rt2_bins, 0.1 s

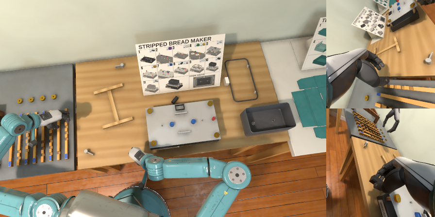R 360 18 107, 0 0 -100, 47 88 0, 12, tips 14 32 124, 25 59 125, 7 60 125. L 419 403 143, 0 0 -100, -83 56 0, 35, tips 15 -22 124, 24 -72 125, 6 -72 125. Base. Camera 268 -124 1195, 31 8 -95, 26 -97 0

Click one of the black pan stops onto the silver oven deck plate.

0 133 124 133 129 129 144 253 128 128 128 128 128 128 128 128 128 128 128 128 128 128 128 163 128 128 128 128 128 128 128 128 128 128 128 128
